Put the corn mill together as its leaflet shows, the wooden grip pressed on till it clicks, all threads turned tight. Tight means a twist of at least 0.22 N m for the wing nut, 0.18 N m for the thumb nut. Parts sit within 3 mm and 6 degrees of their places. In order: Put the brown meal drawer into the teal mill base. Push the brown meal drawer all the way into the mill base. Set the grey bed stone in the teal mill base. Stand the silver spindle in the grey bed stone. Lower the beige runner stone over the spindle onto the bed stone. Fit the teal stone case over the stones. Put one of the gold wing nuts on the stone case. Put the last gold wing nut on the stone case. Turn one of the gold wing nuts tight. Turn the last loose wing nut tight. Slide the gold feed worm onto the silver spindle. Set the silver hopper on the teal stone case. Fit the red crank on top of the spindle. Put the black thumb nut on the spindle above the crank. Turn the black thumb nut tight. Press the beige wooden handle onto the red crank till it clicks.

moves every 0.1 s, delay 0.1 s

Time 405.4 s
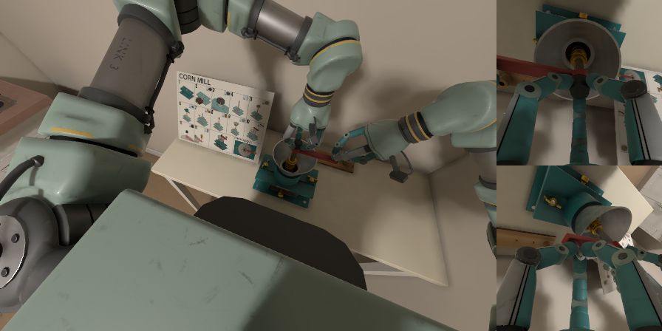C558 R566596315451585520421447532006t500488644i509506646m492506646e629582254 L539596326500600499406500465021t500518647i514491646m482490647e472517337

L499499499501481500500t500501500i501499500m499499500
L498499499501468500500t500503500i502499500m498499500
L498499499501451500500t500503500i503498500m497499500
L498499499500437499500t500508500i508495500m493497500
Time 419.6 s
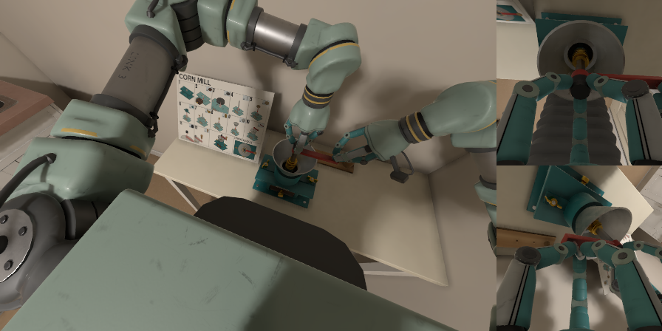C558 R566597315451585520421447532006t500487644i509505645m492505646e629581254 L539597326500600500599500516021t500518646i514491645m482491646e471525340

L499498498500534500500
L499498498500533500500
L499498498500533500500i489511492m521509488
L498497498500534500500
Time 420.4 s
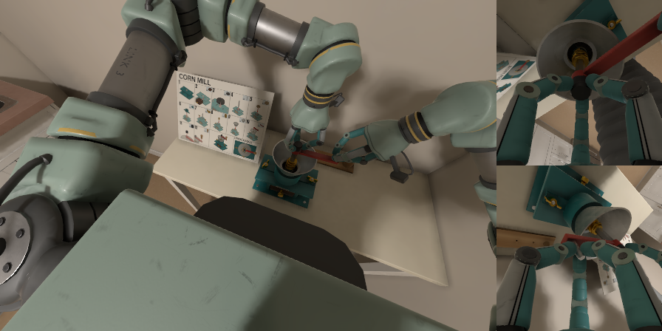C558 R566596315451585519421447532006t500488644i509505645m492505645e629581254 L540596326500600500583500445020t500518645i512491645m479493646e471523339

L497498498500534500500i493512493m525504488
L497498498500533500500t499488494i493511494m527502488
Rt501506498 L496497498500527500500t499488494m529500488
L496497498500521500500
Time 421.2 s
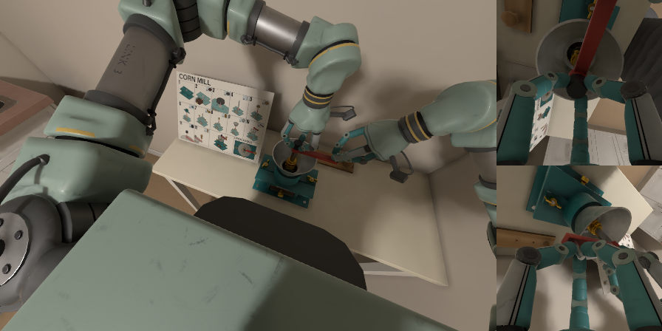C558 R565596315451585520421447532006t500488644i509506646m492505645e628582254 L540597326501600500540500408020t500515645i518489646m483493645e471521339

L498497498500519501500t499490495i485517490m523500489
L498497498500525501500
Rt501506497i476492484m521489485 L498497498500530500500t499490495m524497489
Rt501506497 L498498498500532500500t499491495i486521490
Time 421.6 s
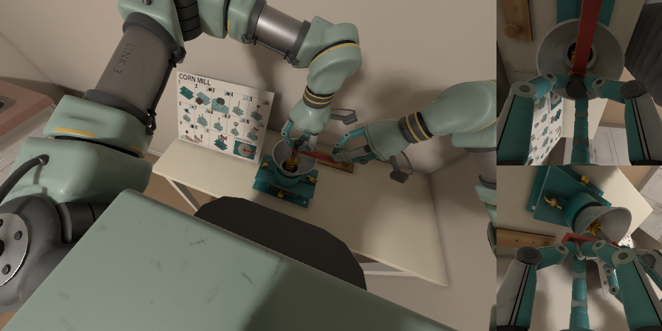C558 R566596315451585519421447532006t500488645i509506646m492505645e629581254 L540596326500600500523500403020t500515644i517486646m483495645e472520338

Rt501506497 L498498498500527500500
Rt501506498 L498498499500521500500t499492496i488525489m524495489
Rt501506498 L499497500500516500500t499493497i481520486
Rt501507498m521490485 L499497500500513500500t499494497i483520488m522494490
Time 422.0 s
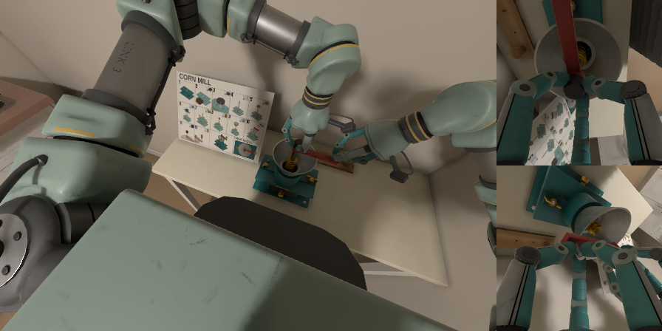C558 R566596315451585520421447532006t500488644i509506645m492505645e629582254 L539597326501600500493500400019t500513643i519489647m484496645e472520338

Rt501507497i477492484 L500497500500512500500t499494497i484519488
L500497499500512500500t499494497i484520488
L500497499500512500500t499494497i484521488m522492491
L500497499500512500500t499494497i485522488
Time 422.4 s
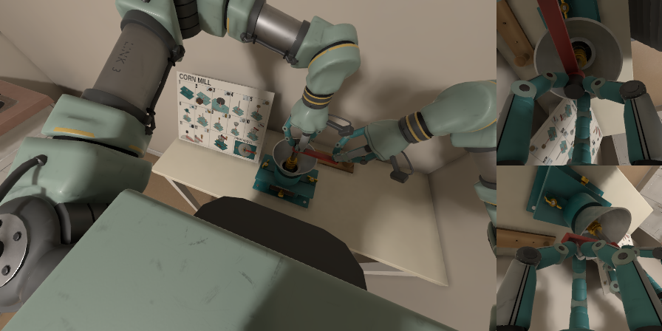C558 R566596315451585519421447532006t500488645i509506645m492505645e629581254 L539597326501600500480500402018t500513643i519487647m484498644e472520338

L500497499500512500500t499494497
L500497499500512500500i486524487
L500497499500512500500
L500497499500512500500i486525487m521490492
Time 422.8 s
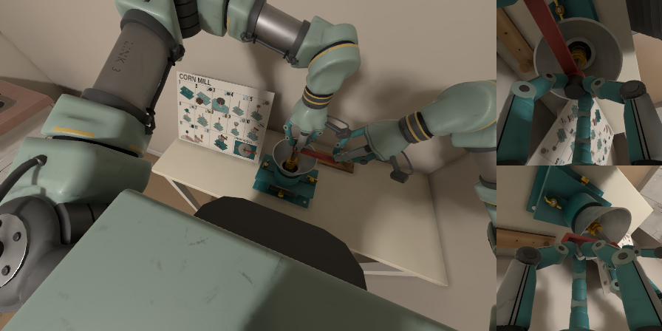C558 R566596315451585519421447532006t500488644i509505645m492505645e629581254 L539597326501600500468500405019t500513643i518486647m484500644e472519338

L500497499500509500500
hold
hold
Rt501507498
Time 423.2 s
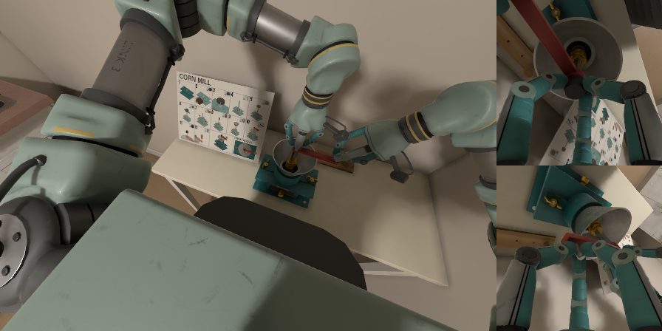C558 R566597315451585519421447532006t500488645i509505645m492505645e629581254 L539597326500600500459500409019t500513644i517486647m484501644e472519338

Rt501507498 Li486526487m521488493
Rt501507497
Rt501507497i478492485 L500497499500500500500t500497499i491512495m509498497
L500497499500497500500t500499500i499500500m500500499
Rt501507497 L500497499500489500500t500501500i502500500m499499500
Rt501507497i477492484 L500497499500476500500t500503499i504500500m498497500
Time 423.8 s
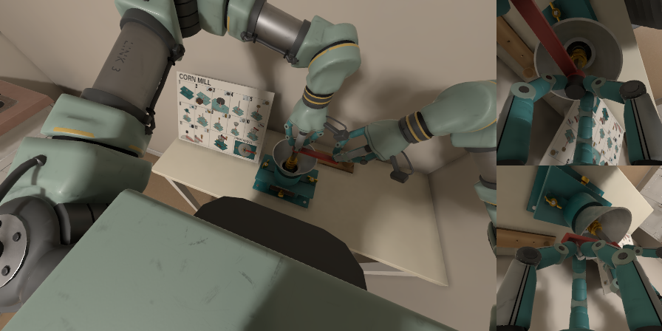C558 R566597315451585520421447532006t500488645i509505645m492505646e629581254 L539597326501600500461500408021t500514644i517484647m482502644e472519338

Rt501506497 L500497499500461500500t500504500i504499500m498496500
Rt501506497 L499497499500448500500t500509501i507498500m494492501
Rt501506497m521491485 L499498499500439500500t500510502i505500500m493488502
Rt501507497 L498499499500435500500t500509502m495487502
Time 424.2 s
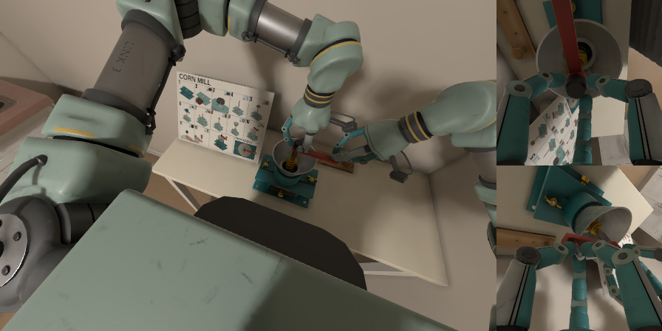C558 R566597316451585520421447532006t500488644i508505645m491505646e629582254 L540596326500600500503500400032t500521645i522483647m478496644e472519338

Rt501507498 L498499499500433500500i501502500m498492502
Rt501506498 L498499500500432500500t500503501i501501500m500496501
Rt501507498i478492485 L498499499500432500500
Rt501507497 L498499499500432500500
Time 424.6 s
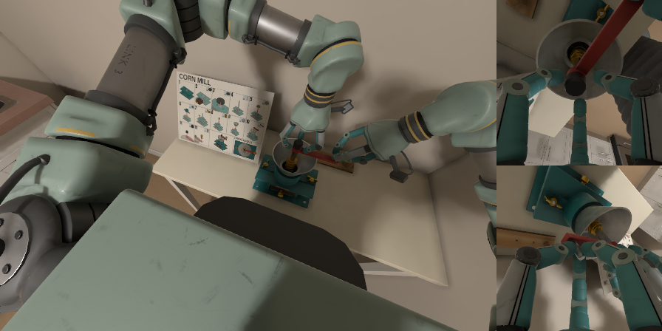C558 R566597315451585520421447532006t500488645i509505645m492505646e629582254 L540596326500600500570500429041t500528646i525485647m474486647e472521339

Rt501507497 L498499499500443500500t500501500
Rt501507497 L498499499500463500500
Rt501506497
Rt501506497
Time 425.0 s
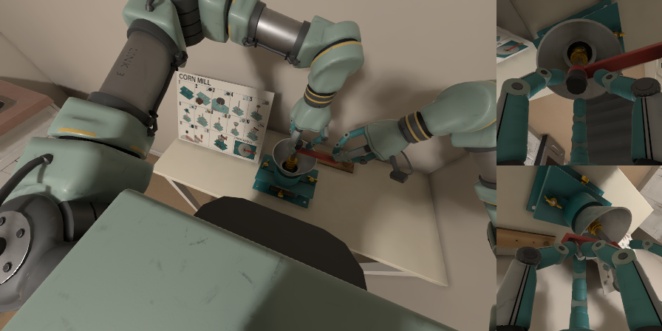C558 R566597315451585520421447532006t500488645i509505645m492505646e629581254 L540596326500600500598500480042t500529646i525485647m474486647e472523339

Rt501506497
Rt501506498
Rt501506498 Lt500496500i496503500m504502500
Rt501507498 L498499500500501500500t500488500i490507500m511505500
Rt501507497i477491484 L498499500500503500500i489507500m511505500
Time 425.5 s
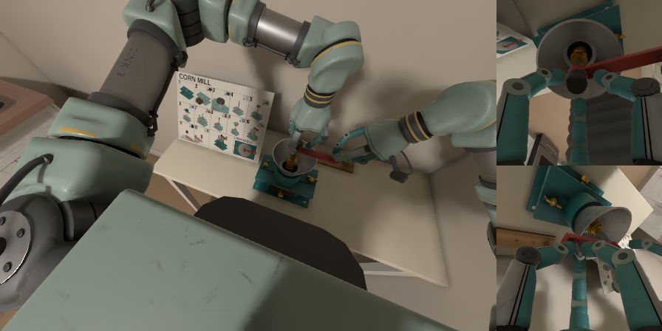C558 R566597315451585520421447532006t500488645i509505645m492505646e629582254 L540596326500600500598500481035t500525647i522487647m478488647e472523339

L498500500500508500500t500489500i492504500m510505500
Rt501507497i478492485 L498500499500514499500t500500499i496503497m502502498
Rt501507497 L498500499500527499500t500496496i492506494m506504495
Rt501506497 L497500499500539500500t500492494i487510491m511506492
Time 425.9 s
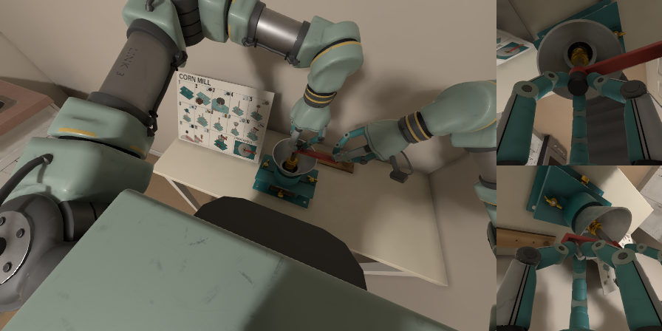C558 R566597315451585520421447532006t500488645i509505645m492505646e629582254 L539596326500600500595500468023t500520646i517488647m484492646e471523339

Rt501507497 L498499500500546500500t500492495i489510493m510503494
Rt501507497 L498498499500549500500i490511493
Rt501507497 L499498499500549500500t500491495i490514492m513501494
Rt501507497 L498498498500547500500t500489495i490518492m514501494
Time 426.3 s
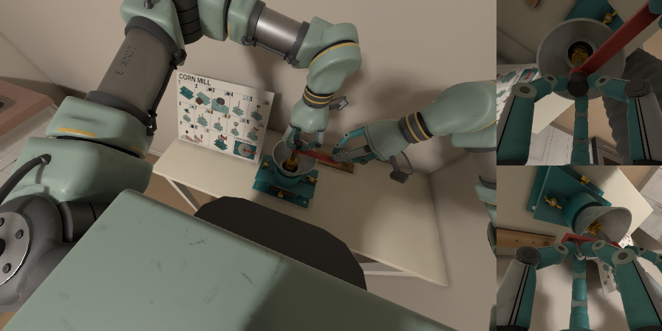C558 R566597315451585520421447532006t500488644i509505645m492505645e629581254 L539597326500600500571500430021t500519645i514485645m485495644e471522339

Rt501507497 L499497498500534499500t500489495i490520491
Rt501507497i477491484 Li491523490m513499495
Rt501507497 Li493525490m513497495
Rt501507497 Li494527490m513496495
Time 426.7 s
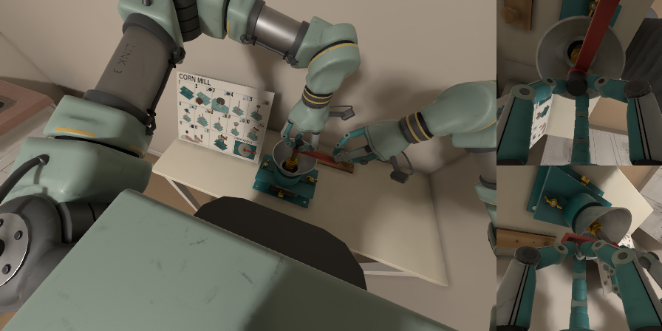C558 R566597315451585519421447532006t500487645i509505645m492505645e629581254 L539597326500600500542500409019t500518644i512483645m487497643e471521339

Rt501507497 Lt500489495m512495496
Rt501507497i477492484 L500497498500501500500i494527490m512495496
Rt501508497
Rt501508497
Rt501508497 L500497498500506500500m512495495
Rt501508497 L500497498500516500500
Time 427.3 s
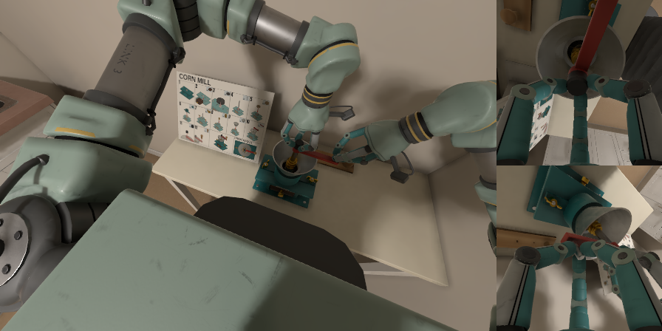C558 R566597315451585519421448532006t500487645i509505645m492505645e629581254 L539597326500600500542500409019t500518644i512483645m487495643e471521339

Rt501508497 L501497497500525500500
Rt501508497i477492485m520491486 L501497497500531499500
Rt501508497 L501498497500530499500
Rt501508496i477492484 L501498497500524499500t499487493m511498496
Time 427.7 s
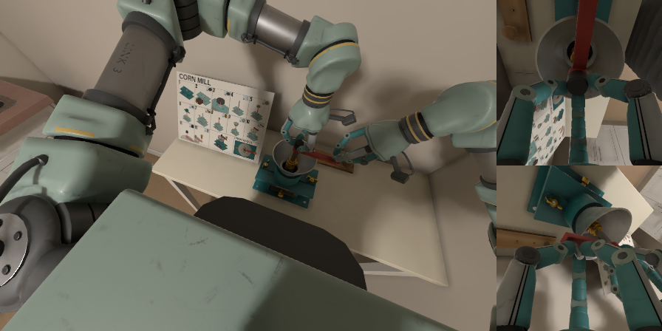C558 R566597315451585519421448532006t500486645i509504645m492504645e629581253 L539597326500600500518500402020t500520645i510483644m489490643e472520338

Rt501509496 L501498497500518500500t499485493i498526492m508502497
Rt501509496 L501498497501514500500t499484492m505504497
Rt501509497 L501498497501513500500
Rt501509497 L501498497500512499500t499484492i500524493m505504497
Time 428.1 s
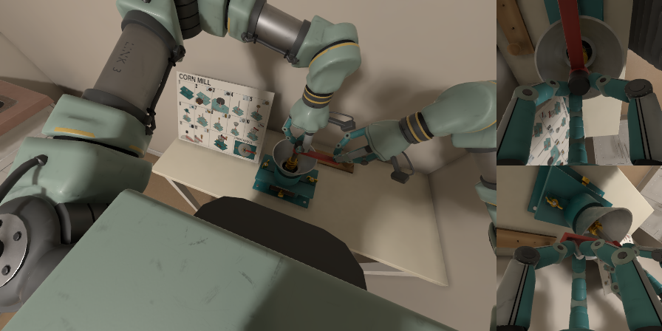C558 R566597315451585519421448532006t500486645i509504645m492504645e629581253 L539597326500600500498500400019t500521645i508485643m490489643e472520338

Rt501509497i477493485m519492487 L501498497500515499500
Rt501509496 L500497497500522499500
Rt501509496i477494485 L500497497500528499500t499484492i502524494m507504497
Rt501509496 L501497497500532499500
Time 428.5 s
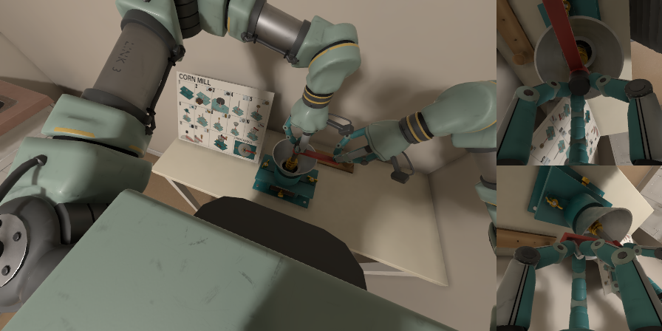C558 R566597315451585519421448532006t500486645i509504645m492504645e629581253 L539597326500600500480500402018t500521645i506485643m489491643e472519338

Rt501509496 L501497497500533500500t499485493i504523495m506504497
Rt501509496 L500497497501534500500
Rt502509496 L500497498501534500500t499485493i506522496
Rt502509497 L499498498501534499500t499484492
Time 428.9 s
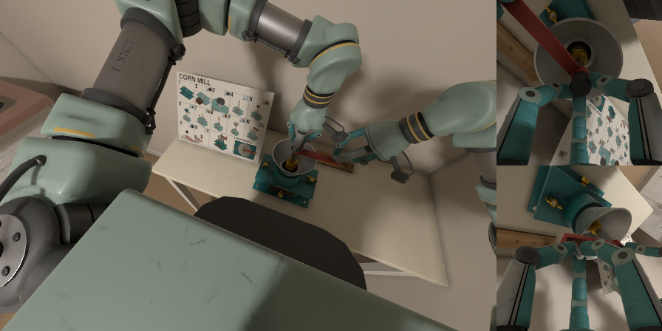C558 R566596315451585519421448532006t500487645i509504645m493504645e629581254 L539597326500600500447500415018t500522646i503486642m488493643e472519338

Rt502508497 L499497498500530499500
Rt502509496i476493484m518491487 L500497497500524499500t499481491i508521497
Rt502509496 L500497497500518499500t499480490m508505495
Rt502509496 L500497496501514500500t499481490i508519498
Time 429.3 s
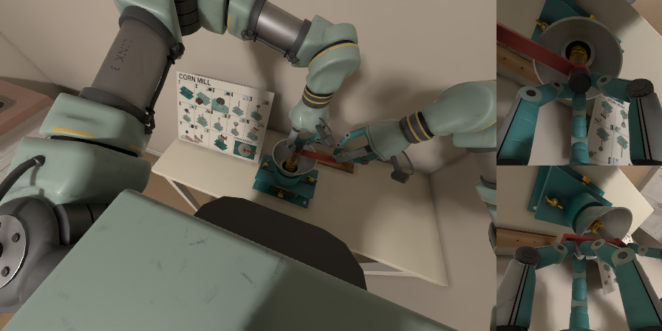C558 R566596315451585519421448532006t500486645i509504645m493504645e629581253 L539597326500600500424500435013t500521645i503488641m491495642e472518337

Rt502509496 L500497496501512499500t499483491m506503496
Rt502509496i477494485 L500497496500512500500t499483492i509518498
Rt502509496 L500497496500516499500t499484492m506503496
Rt502509496 L500497496500522500500t499484492
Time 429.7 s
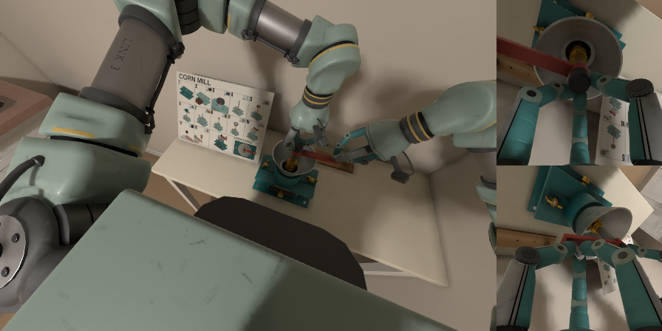C558 R566596315451585519421448532006t500487645i509504645m493504645e629581253 L539597326500600500416500446012t500521645i502488641m491496641e472518337

Rt502509497 L500497496500523499500t499484492i510518499
Rt502509496i476494484 Lt499482491
Rt502509496m518490487 Lt498481491i506519498m507502496
Rt502509496 L500497493500503500500t498482492m507502497
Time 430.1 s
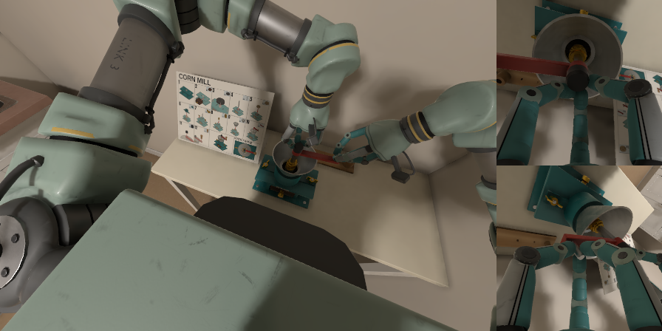C558 R566596315451585520421448532006t500487645i509504645m493505645e629581253 L539597326500600500407500464008t500518644i503489641m493499640e472517336

Rt502509496 Lt498483492
Rt502509496 L500497493t498484492
Rt502509496m517490487 Lt499488494i503512499m505501497
Rt502509496 L500497492500498500500t500496498i501503500m502500499
Rt502509496 L500496492500493500500t500501500i501500500m499499500
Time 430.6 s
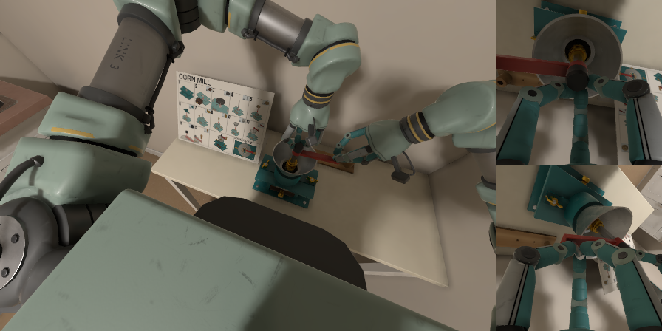C558 R566596315451585520421448532006t500487644i509504645m492504645e629581253 L539597326500600500406500466008t500518645i503489641m494499640e472517336

Rt502509496 L500496491500481499500t500502500i503500500m499499500
Rt502509496 L500496491499468499500t500503499i505500500m498499499
Rt502509496 L500496491499454499500t500503499i506499500m497498499
Rt502509496 L500497492499443500500t500507500i516495504m488492503
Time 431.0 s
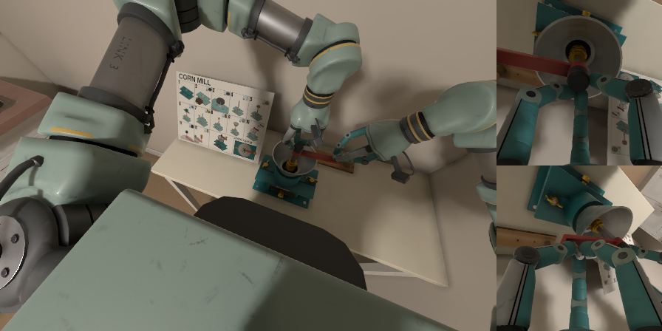C558 R566596315451585520421448532006t500487644i509504645m492504645e629581253 L539596325500600500413500451015t500523646i502486641m490497641e472517336

Rt502509496 L499498494500437500500t500508501i524499506m487489504
Rt502509496i477494485 L498499497500433500500t500508501i524498505m486489504
Rt502508497 L498499499500433500500t500502501i512502503m489491503
Rt502506498i480495488m516491489 L498499500500433500500t500498501i502501501m497498502
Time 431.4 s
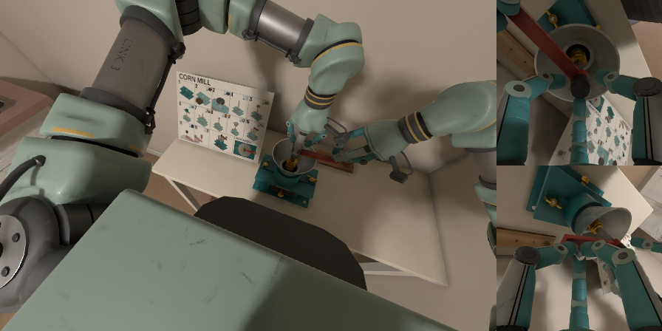C558 R566597315451585520421447532006t500487644i508505645m491505645e629582254 L540596324500600500460500408042t500531646i523484646m476486645e473518338

Rt501504499i483495490m514493491 L499499500500434500500m502502500
Rt501504499 L499499500500433500500t500498500i498501500
Rt501504499 L498499499500433500500
Rt501504498 L498499499500433500500
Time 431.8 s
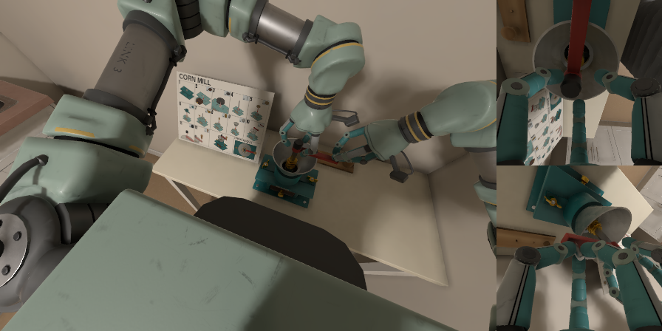C558 R566596315451585520421447532006t500487645i508506645m491505646e629582254 L540596324500600500542500409043t500529647i526485647m474485647e472520338

Rt501504498 L498499499500434500500e499512504
Rt501504498 L498498499500437500500i499500500
L498498499500454500500
Rt501506498i481494489m516492490 Li498500499
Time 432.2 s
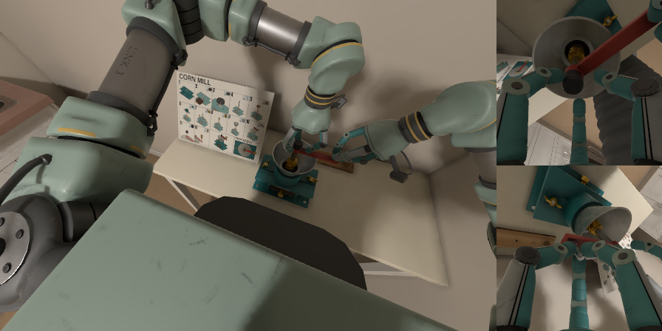C558 R566596315451585520421447532006t500487644i508506645m491505646e629582254 L540596324500600500588500453043t500529647i526485647m475485647e472523339

Rt501506498
Rt501506498
Rt501507497i481493487m518491488
Rt501508496i479492486m520490487
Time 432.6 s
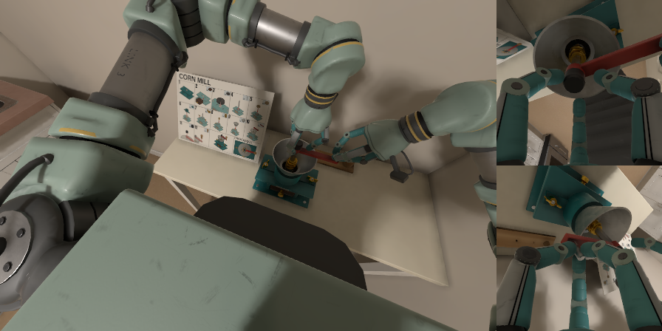C558 R566596315451585520421447532006t500487644i508506645m491505646e629581254 L540596324500600499596500473042t500529647i525485646m475485647e472523339

Rt501509496i478492485m521490486 L498499500t500492500i501500500m507504500
Rt501509496 L498500501501501500500t500488500m510506500
Rt501509496 L498500502501505500500t500488500m510506500
L498500502501510499500t500499499i497502499m502501499
L498500502500520499500t500495497i488507497m508504496
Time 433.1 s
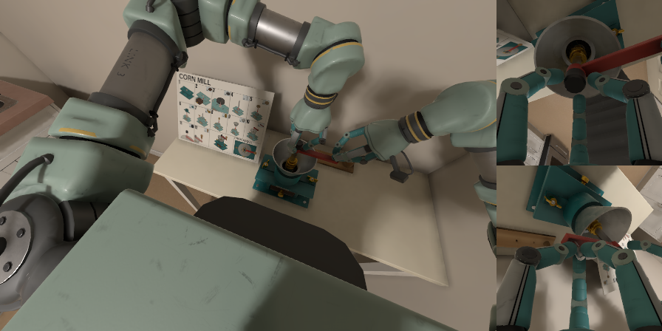C558 R566596315451585520421447532006t500488644i508506645m491505646e629581254 L539596325500600500596500472030t500519647i526485646m482490647e472523339

Rt501508496 L498500502500533500500t500489495i480511493m514508492
L498500502500543500500t500484493i478513490m519511489
L498499501500548500500t500488495i484511493m513507493
L498499500500549500500t500490495i489511494m513503494
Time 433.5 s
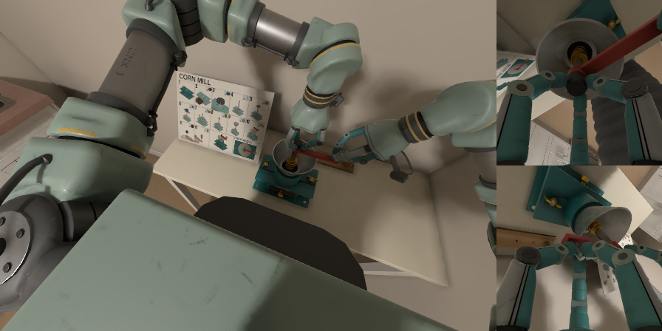C558 R566596315451585520421447532006t500488644i508506645m491505646e629581254 L539596326500600500583500444021t500517645i518486645m485494644e472523339

L498499499500549500500t500488494i490515493m517502493
L498498499500541500500t500487494i488519491m517501493
L499498499500526500500t500487493i488522490m517500492
Li490525490m517497493
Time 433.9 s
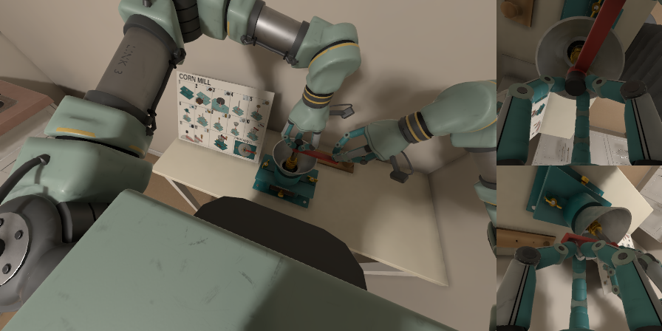C558 R566596315451585520421447532006t500488644i508506645m491505646e629582254 L539597326500600500544500410019t500515645i515482645m487498643e472521339

Li491527490
Li492529490m517495494
Lm517494494
L500498498500503499500t499487493i492529489m517493493
L500498498500511499500
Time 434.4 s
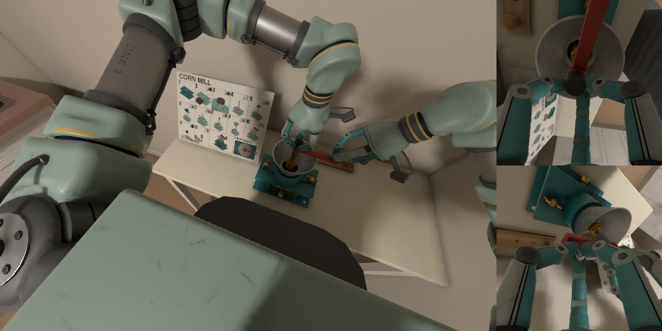C558 R566596315451585519421447532006t500488644i508506645m491505646e629581254 L539597326500600500535500406019t500515645i514481645m487498644e472521339

L501498498500520500500t499487493m518492493
Rt501509496i479491485 L501498498500527500500
L501498497500531500500
L501498498500532500500
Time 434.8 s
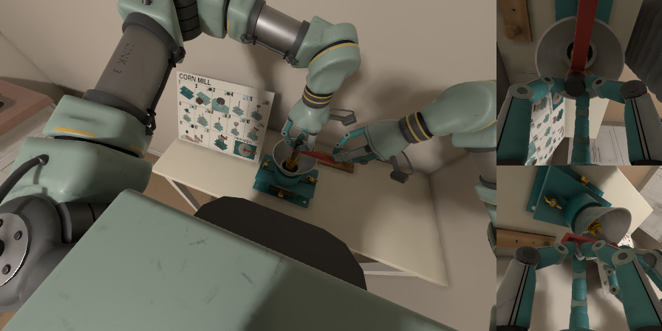C558 R566596315451585519421447532006t500488644i508505645m492505646e629581254 L539597326500600500519500402019t500515645i515482645m487498644e472520339

L501497498500531500500t499488494m520492492
L502497498500526499500
L503497497500520499500
L503497497500515499500
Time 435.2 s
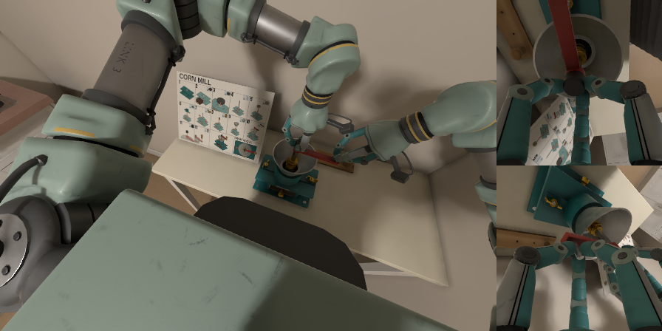C558 R566597315451585519421448532006t500487645i509504645m492504645e629581254 L539597326500600500487500401017t500514644i513480645m489499643e472520338

L503497497500513499500t499489495m517490494
L503497497500512499500t499489495
R499499499500500500500t501510496i478492485m520493487 L499499499500499500500t499489495
Lt498489494
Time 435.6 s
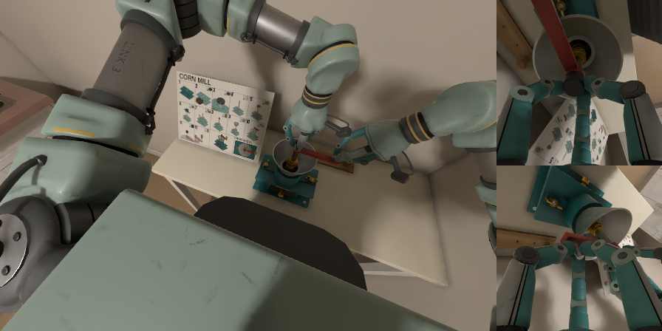C558 R566597315451585519421448532006t500486645i509504645m492504645e629581253 L539597326500600500474500404016t500513644i512479644m489501643e472519338

Lt498489494
Lt498489494
Lt498489494i494530490
Rt501508497i482493489m516493490 Lt499491496i495524493m512492496
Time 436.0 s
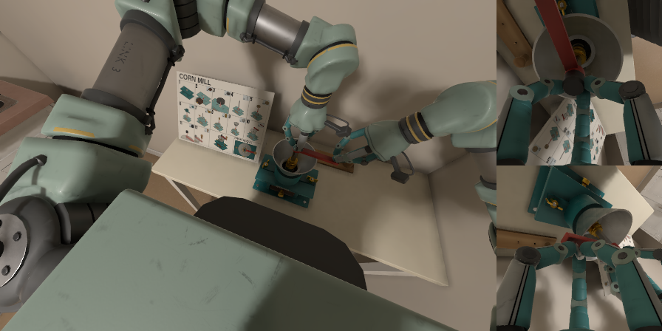C558 R566597315452585519421448533006t500487645i509505645m492504646e629581254 L538597326500600500478500403015t500513644i513480645m490501642e472520338

Rt500503499i493497497m506497497 Lt499497499i496507498m504498499
Rt500499500i501500500m499500500 Lt500501500i501500500m499500500
Rt500498500i502501500m498501500 Lt500502500i502499500m498498500
Rt500497499i502502499m498502499 Lt500503500i504500500m498497500
Rt500496500i503502499m497502499 Lt500504500i505500500m497496500
Rt500486501i512507500m488508500 Lt500513501i512497501m487488502
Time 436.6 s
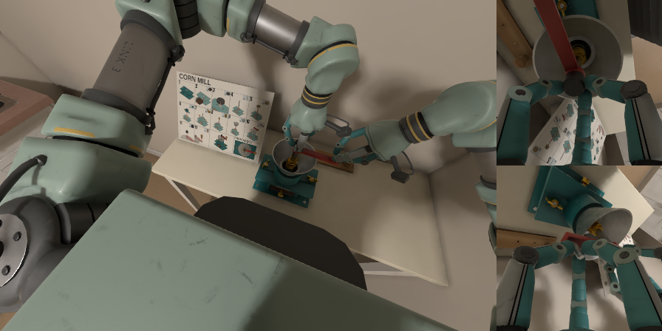C558 R566597315451585519421448532011t500485645i511506646m490505646e629581254 L539597326500600500477500403021t500516645i514477645m487501643e472520338

Rt500484502i513508501m486508501 Lt500513501i514502501m483485503
Rt500489501i511507501m488507501 Lt500510501i510505501m488487503
Ri506504501 Li504507501m495493502
Rt500500501 Lt500502501i500505501
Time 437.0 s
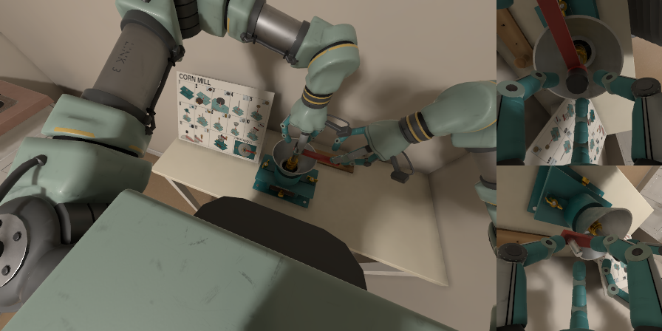C558 R566597315451585519421448532040t500470646i524514646m477513646e629581254 L539597326500600500477500403046t500529646i527480646m473486645e472520338

R499498499
R499497499 L499498499
R504489497 L501493498
R509481496501500499500 L503488497
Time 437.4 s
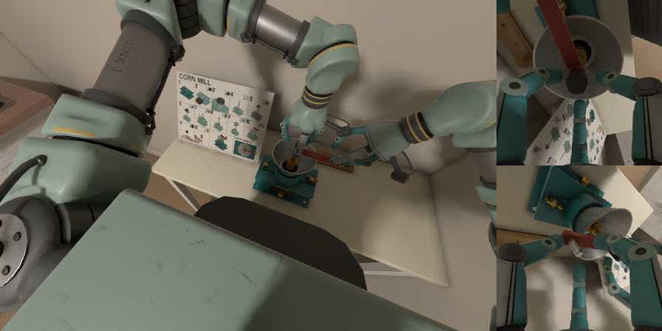C558 R566596315451585519421448532042t500470647i525514647m475514646e629581253 L539597326500600500477500403046t500531647i527484647m473485646e472519338

R514478504503498493500 L503480497
R514482516506495485500 L500475498
R511496535510492475500 L493474502502496498500
R505511551513489466500 L483476507504491497500
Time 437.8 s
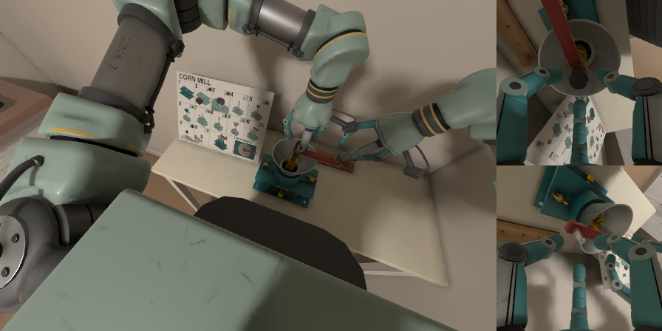C558 R570591316456587521418452529042t500470647i525514647m475514646e630575255 L540592326500600500477500403046t500531647i527484647m473485646e472517337

R500524563513486462500 L466483517507480494500
R497531568512484463500 L449490527510470491500
R495535569508482469500 L438497533511463489500
R492539567504480477500e460493545 L434502535511460487500
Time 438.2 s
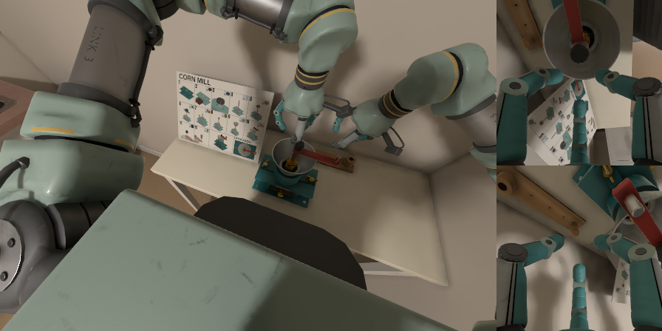C558 R573597335487595529402483512042t500470647i525514647m475514646e624565269 L532586331504600507495507400046t500531647i527484647m473485646e460512337

R487543564498479485500e454499544 L436509533509459487500
R483546559492478492500e446503545 L441517531507459486500
R479544547487480496500e441503544 L453523524504463488500
R478539535485483498500 L465526518502469491500
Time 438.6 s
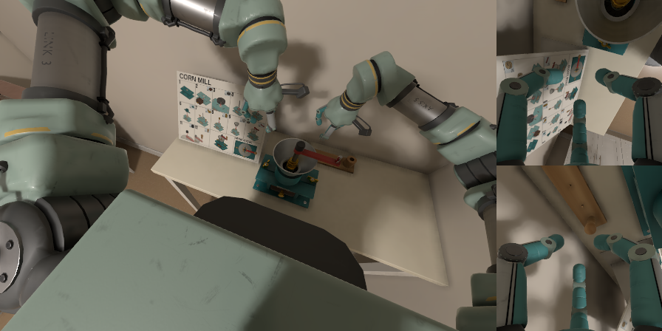C558 R570611356501596527401504489042t500470647i525514647m475514646e611563283 L512588342512597522540515410046t500531647i527484647m473485646e437516337

R477533525484486499500 L475527513501474493500
R479530519484488499500 L479529511500476493500
R483531513487491499500 L479541511499471492500
R488532508491494499500 L477555512497466491500
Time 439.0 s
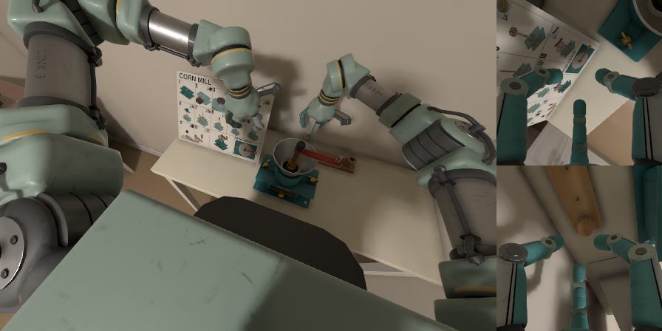C558 R563623366499600509404502471042t500470647i525514647m475514646e592563295 L502597348514595527569511428046t500531647i527484647m473485646e426524337

R493524503495497500500 L477560511497465492500
R497513500 L481555510497469493500
L488536505499479495500
L494518501
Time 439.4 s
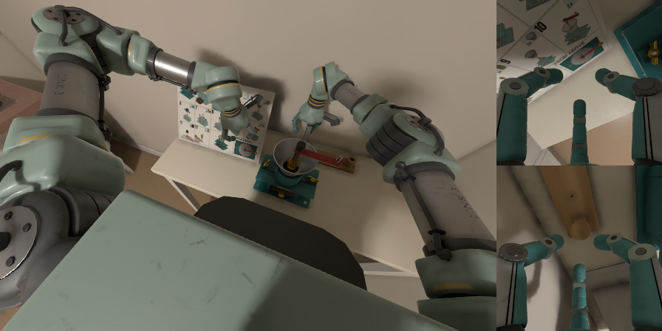C558 R560632368500600500406500466042t500470647i525514647m475514646e579565299 L495615353512595529591501458046t500531647i527484647m473485646e421539338

L498505499500496499500
hold
R500499497
hold
